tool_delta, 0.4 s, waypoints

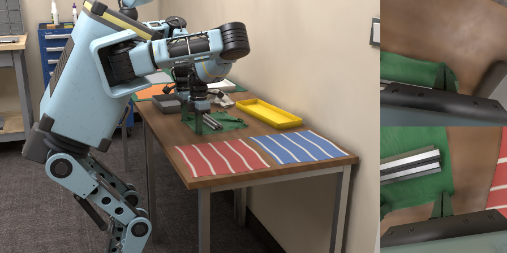R 26 583 1601, -1 100 0, 38 0 -92, 2. L -31 585 1742, 1 100 0, -38 1 93, 2. Base. Camera 1381, 0 34 94, 100 1 0

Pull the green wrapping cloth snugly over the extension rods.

R506497475501499500501 L493503475500500500501
